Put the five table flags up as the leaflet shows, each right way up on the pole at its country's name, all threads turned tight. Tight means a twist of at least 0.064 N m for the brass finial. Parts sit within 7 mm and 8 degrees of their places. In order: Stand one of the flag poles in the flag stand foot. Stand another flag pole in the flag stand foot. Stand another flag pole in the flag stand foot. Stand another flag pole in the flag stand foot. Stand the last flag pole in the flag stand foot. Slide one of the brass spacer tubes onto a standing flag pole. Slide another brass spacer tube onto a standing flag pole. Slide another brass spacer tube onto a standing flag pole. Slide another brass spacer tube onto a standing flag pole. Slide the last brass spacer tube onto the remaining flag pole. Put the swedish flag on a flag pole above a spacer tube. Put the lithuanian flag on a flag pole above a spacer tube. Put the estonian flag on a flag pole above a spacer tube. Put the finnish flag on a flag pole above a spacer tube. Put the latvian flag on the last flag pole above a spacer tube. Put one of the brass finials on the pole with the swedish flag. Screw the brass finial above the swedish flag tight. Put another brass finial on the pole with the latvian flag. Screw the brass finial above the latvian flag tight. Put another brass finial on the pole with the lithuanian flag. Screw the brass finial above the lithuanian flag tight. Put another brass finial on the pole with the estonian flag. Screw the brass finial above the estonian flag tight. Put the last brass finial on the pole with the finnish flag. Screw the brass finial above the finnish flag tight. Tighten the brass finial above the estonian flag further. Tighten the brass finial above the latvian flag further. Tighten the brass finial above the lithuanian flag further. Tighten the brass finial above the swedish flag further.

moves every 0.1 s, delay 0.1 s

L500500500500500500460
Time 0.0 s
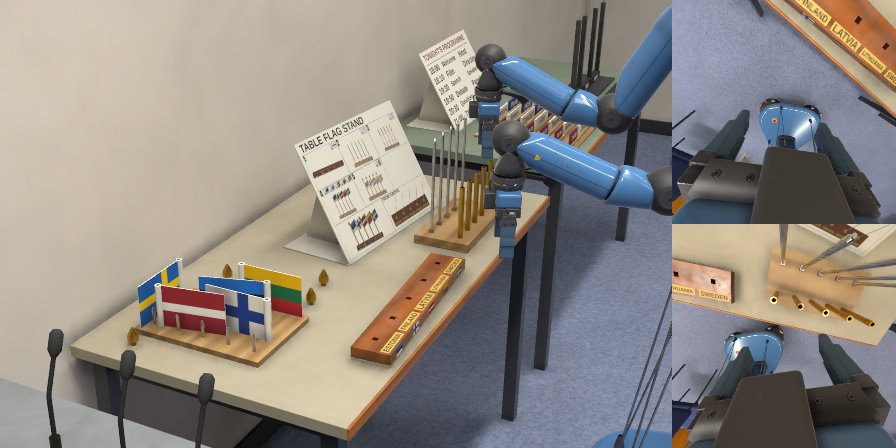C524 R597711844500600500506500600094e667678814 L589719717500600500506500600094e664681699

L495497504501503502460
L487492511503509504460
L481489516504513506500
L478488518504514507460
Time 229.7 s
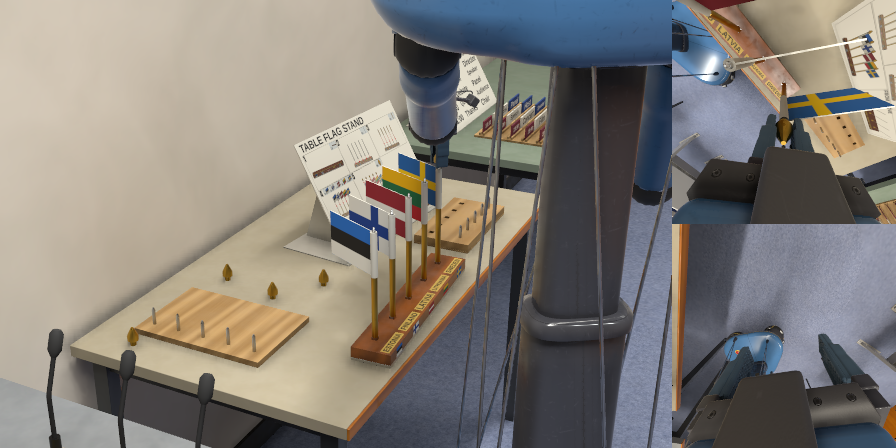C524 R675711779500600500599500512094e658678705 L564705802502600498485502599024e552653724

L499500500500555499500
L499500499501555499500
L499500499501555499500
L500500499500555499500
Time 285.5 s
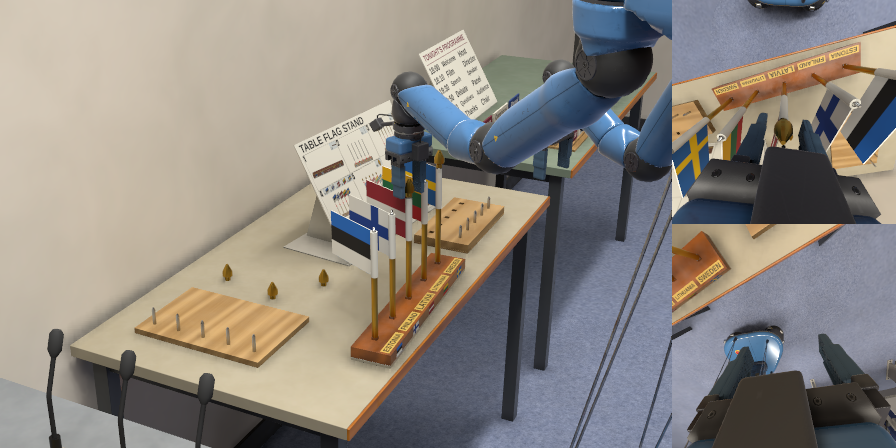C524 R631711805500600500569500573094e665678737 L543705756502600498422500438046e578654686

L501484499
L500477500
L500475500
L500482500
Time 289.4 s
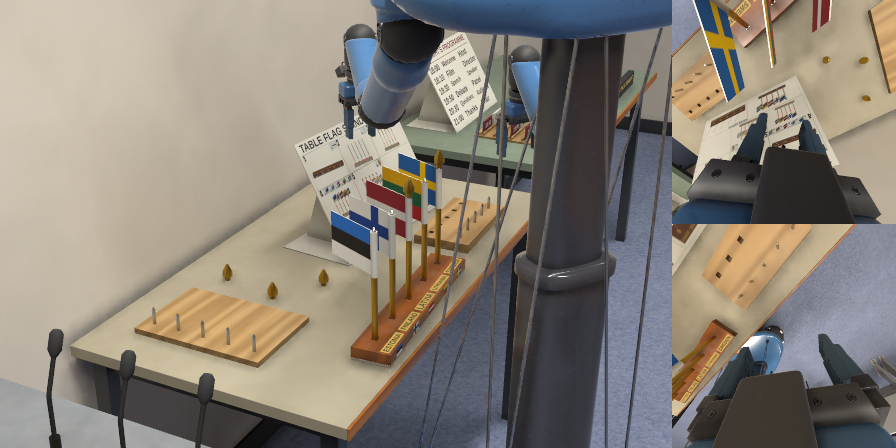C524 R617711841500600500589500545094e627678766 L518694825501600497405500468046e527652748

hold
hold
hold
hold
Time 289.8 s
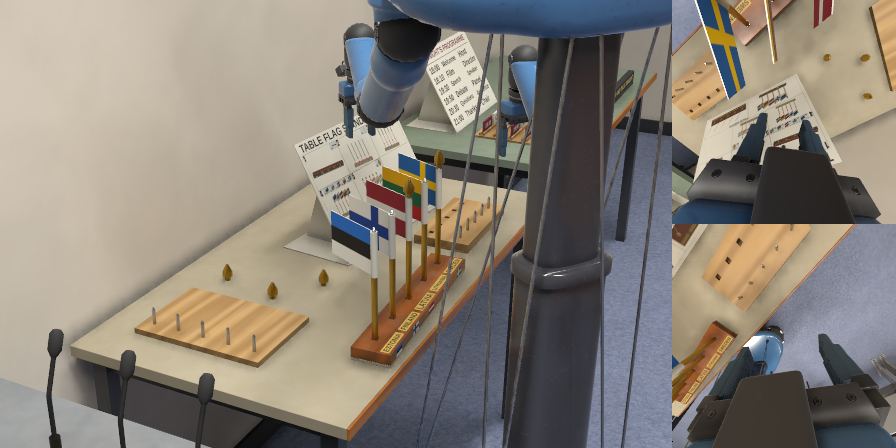C524 R617711842500600500589500545094e626678766 L518694826501600497405500468046e527652749

hold
hold
L492510493498487500500
L485520484496474500500
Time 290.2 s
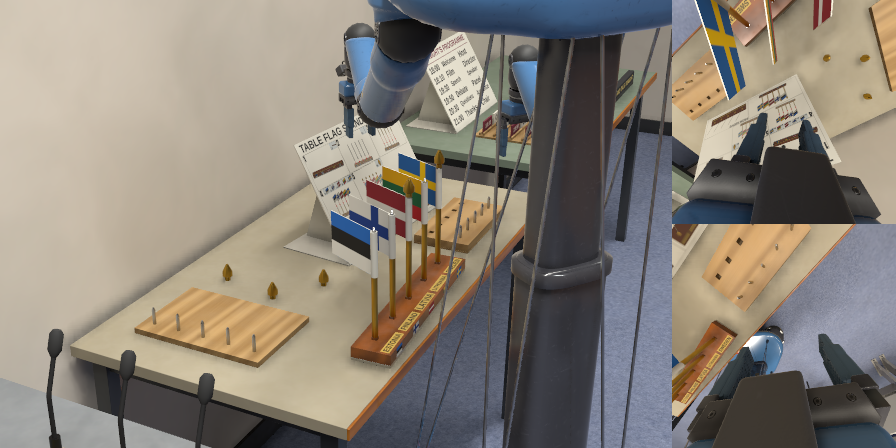C524 R617711841500600500589500545094e626678766 L518694825501600497405500468046e527652749

L480526479495466500500
L477529477495461501500
L476531476495460502500
L476531476495459503500
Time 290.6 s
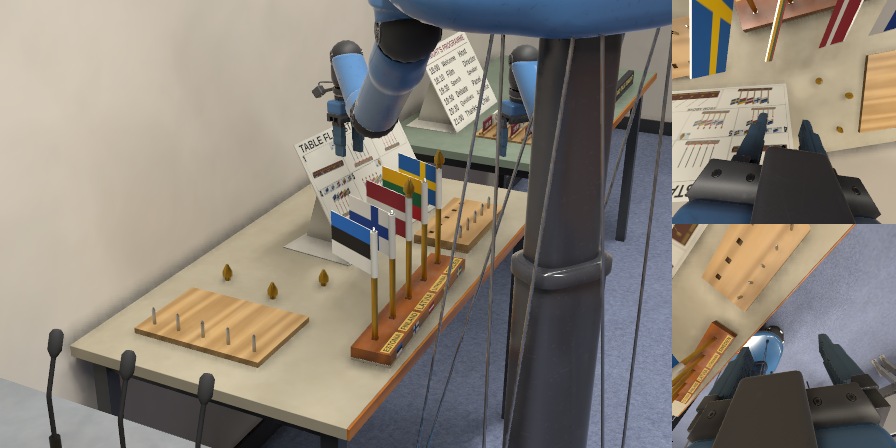C524 R617711841500600500589500545094e626678766 L510705817503600491431496427046e522657744

L477530476495459503500
L477530476496459503500
L477530476496459504500
L477530476496459504500
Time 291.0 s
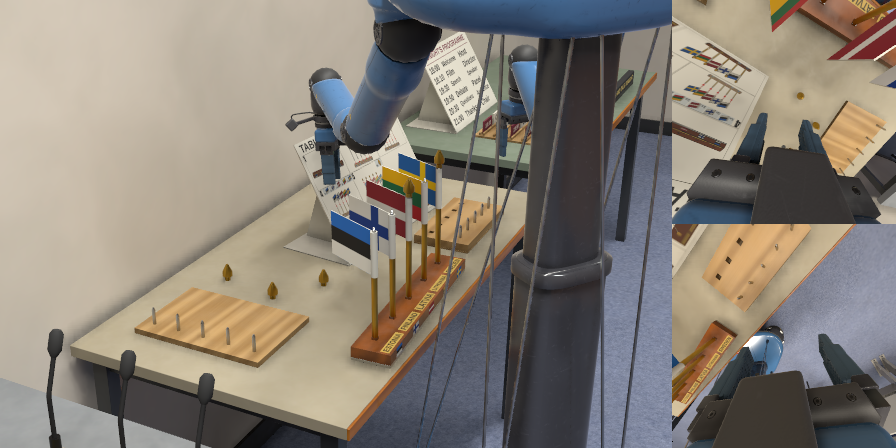C524 R617711842500600500589500545094e626678766 L499719807506599487487488402046e518663737

L477529476497459505500
L477529477498459505500
L477529477498460505500
L477529477498459505500
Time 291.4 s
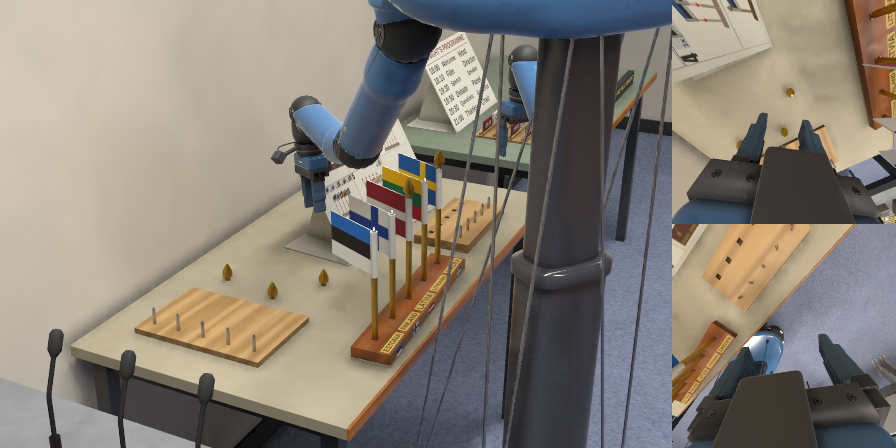C524 R617711841500600500589500545094e626678766 L489732796508599487548485414046e514668730

L478528477499459505500
L478528477500459505500
L477528478501459506500
L477528477501459506500
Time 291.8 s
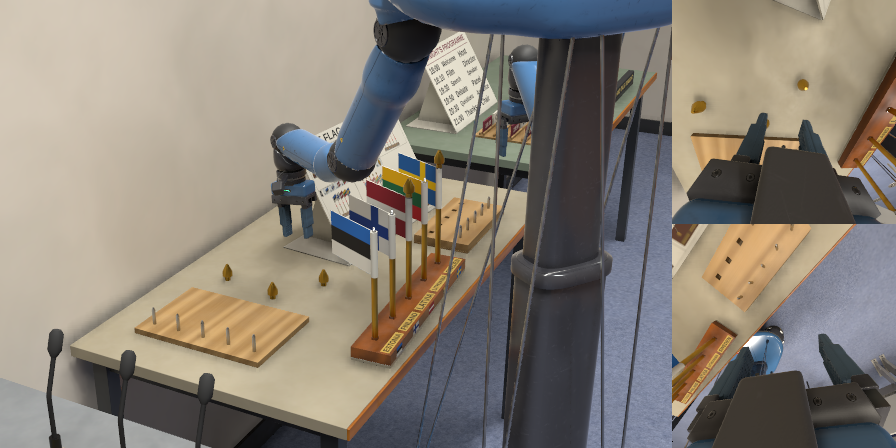C524 R617711842500600500589500545094e626678766 L479745786508599490591488459046e511672722

L478527477501459505500
L478526478502460505500
L481524480503465506500
L485519484503472505500
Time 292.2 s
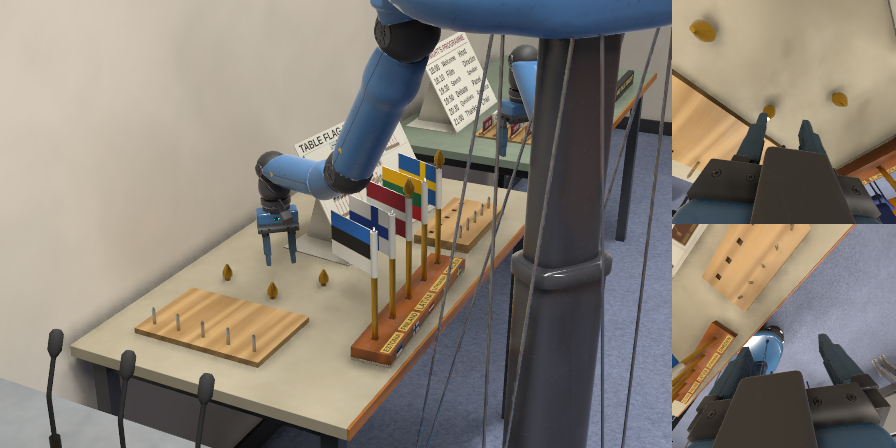C524 R617711841500600500589500545094e626678766 L469758776505600496598496520046e509676715

L492510491502485503500
L498502497501495501500
hold
hold
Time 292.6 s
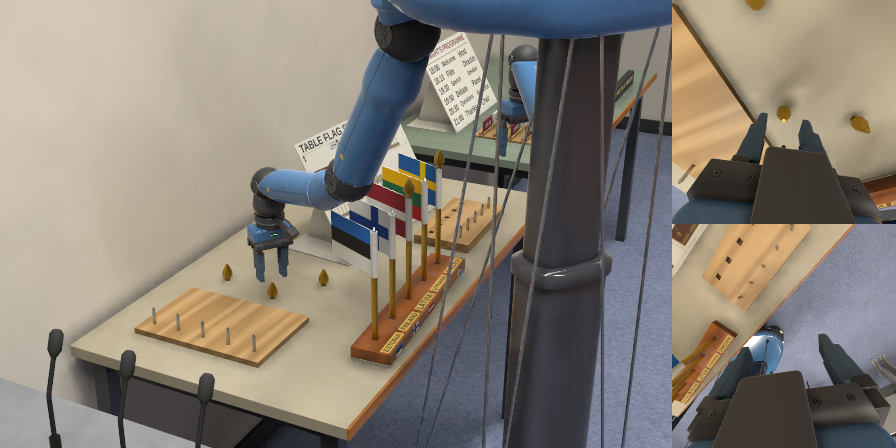C524 R617711841500600500589500545094e626678766 L465763771500600500589500545046e510677711

hold
hold
L500510500
L500520500
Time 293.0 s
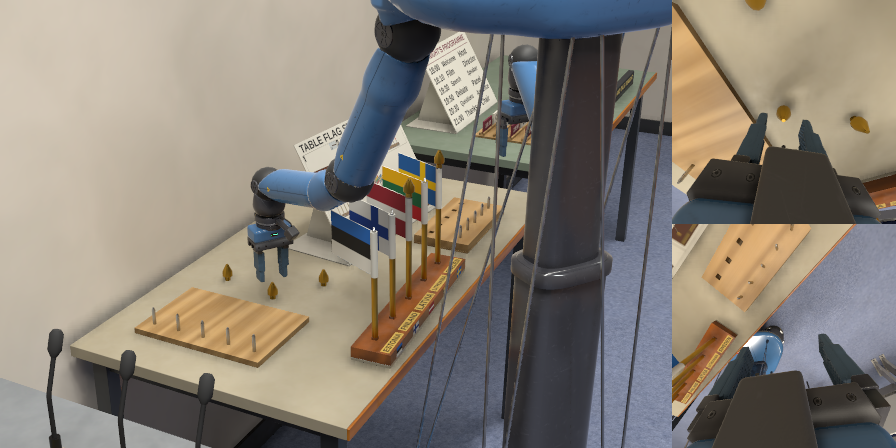C524 R617711841500600500589500545094e626678766 L465763772500600500589500545046e510678711

L500522499
L499520500
L500517500
L500512500
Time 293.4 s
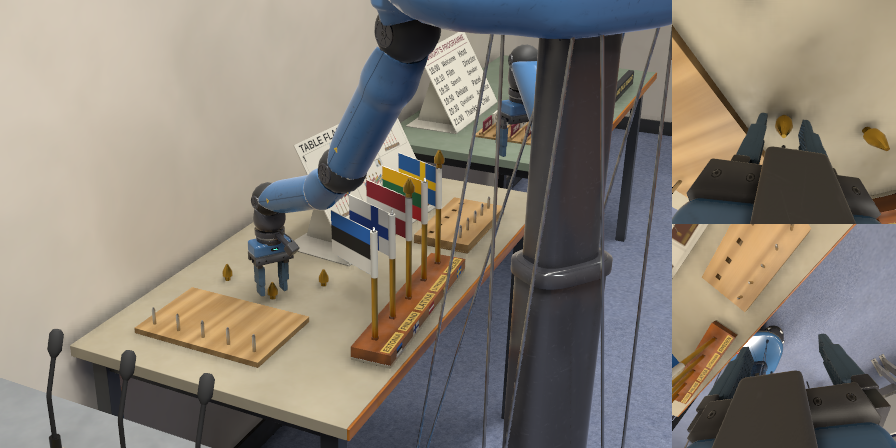C524 R617711842500600500589500545094e626678766 L465773772500600500589500545046e507674715

L501506500
hold
L500500500
L500500500500501501460
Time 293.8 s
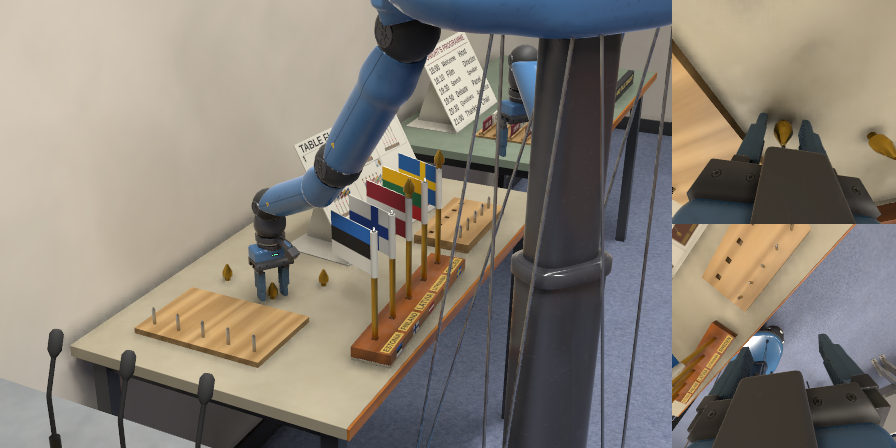C524 R617711841500600500589500545094e626678766 L465775772500600500589500545046e505672718

L500499500500501501460
L500499500500500500460
L500500499500500500460
L500500499500500500472
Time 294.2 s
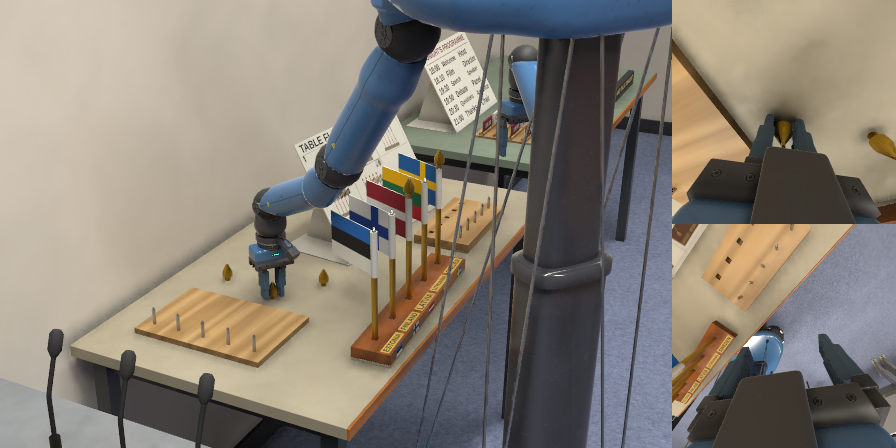C524 R617711841500600500589500545094e626678766 L465775772500600500589500545024e505673718

hold
L500500500
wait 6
L500501500
hold
hold
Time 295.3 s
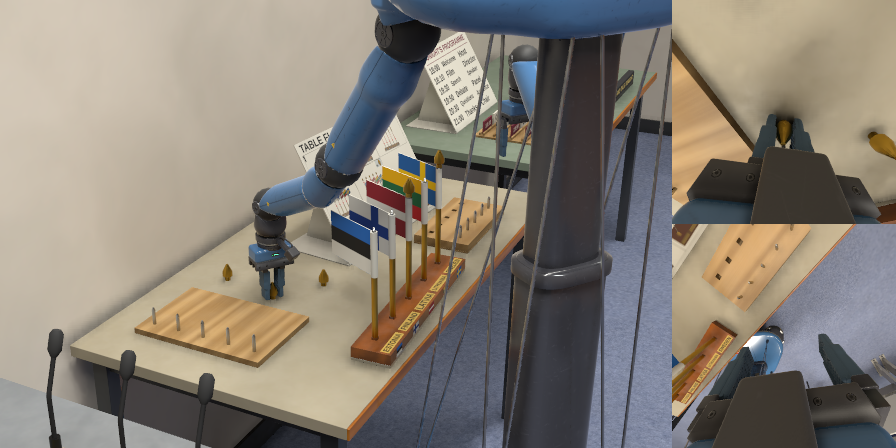C524 R617711841500600500589500545094e626678766 L465775772500600500589500545023e505672718

hold
L500490500
L500478501500499500500
L502468503500496500500
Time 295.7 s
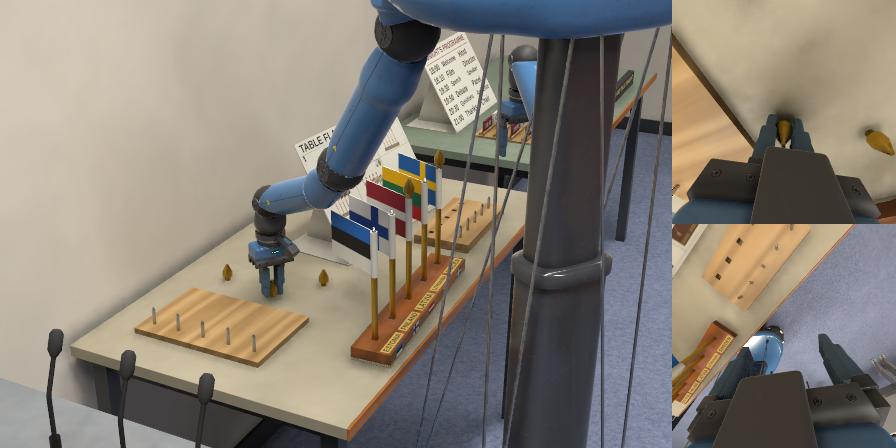C524 R617711842500600500589500545094e626678766 L465772772500600500589500545023e506674716

L505461507500492499500
L512460515499481499500
L519461524499471499500
L524463528498466499500
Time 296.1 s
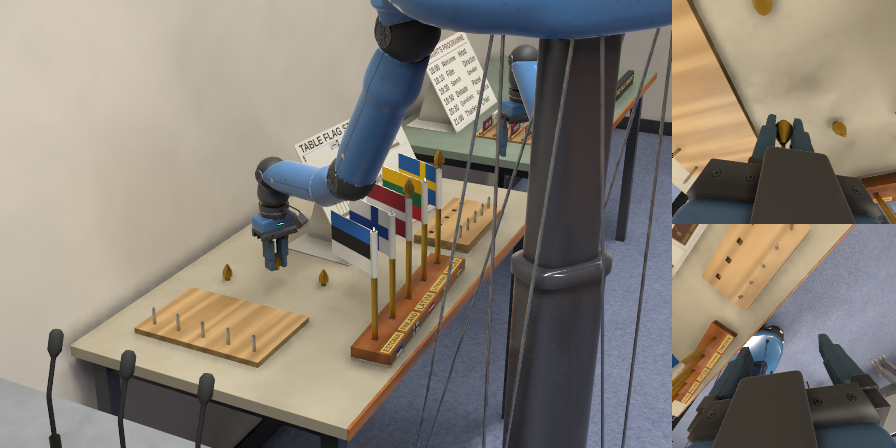C524 R617711841500600500589500545094e626678766 L469756777500600500578500563023e511677712

L527465529498463499500
L528467529499462500500
L528466529499462500500
L529466527499462500500
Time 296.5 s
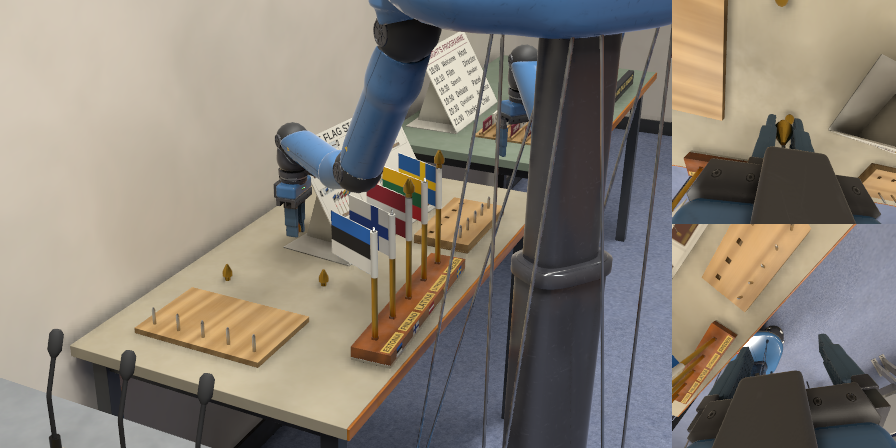C524 R617711842500600500589500545094e626678766 L480741790501600498532502595023e514675718

L529466527499461500500
L529466526499461500500
L529465527499461501500
L530466526499461501500
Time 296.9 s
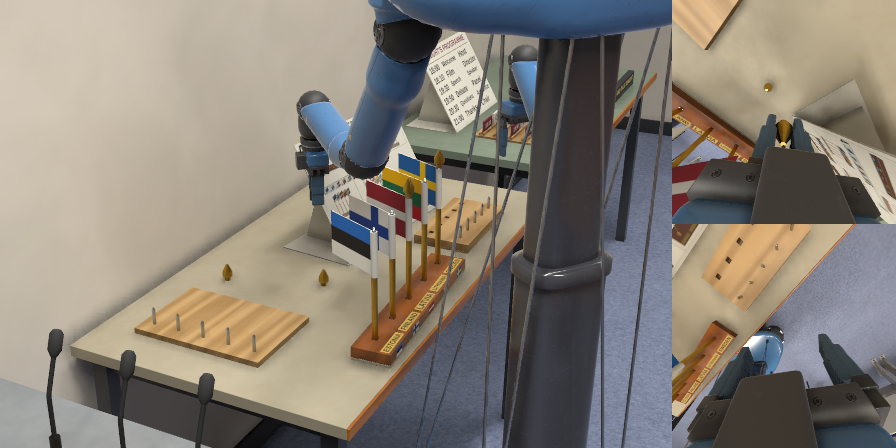C524 R617711841500600500589500545094e626678766 L493725802502600497474503597023e517671726

L530466524500461501500
L530465524500461501500
L530464523500461501500
L530464523500461501500
